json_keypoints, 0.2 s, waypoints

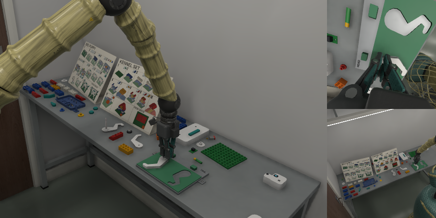R 637 -567 58, -1 0 -100, -95 30 1, 6. Base. Camera -354 -1053 781, 80 41 -43, 47 -88 3
{"arm": {"points": [637.3, -567.0, 178.3, 649.2, -570.9, 58.2, 624.0, -563.1, 58.4]}, "base": [0.0, 0.0, 0.000]}

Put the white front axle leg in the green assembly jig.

{"arm": {"points": [637.5, -567.7, 179.7, 646.4, -570.6, 59.6, 627.3, -564.6, 59.7]}}
